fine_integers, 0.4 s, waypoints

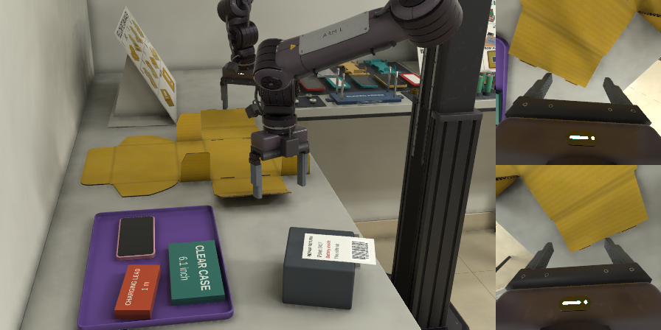R 363 -264 44, -2 -6 -100, 93 -38 0, 100. L 358 249 45, -2 7 -100, -91 -40 -1, 100. Base. Camera 580 1328 594, -13 -90 -42, -99 14 0
36316,-26413,4437,25746,17281,-854,10016,35762,24876,4503,-25936,16894,849,10015,0,0,0

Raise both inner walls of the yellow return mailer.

36354,-27733,1442,26045,17901,-194,10000,35775,26127,1535,-26296,17469,202,10000,60,-49,6
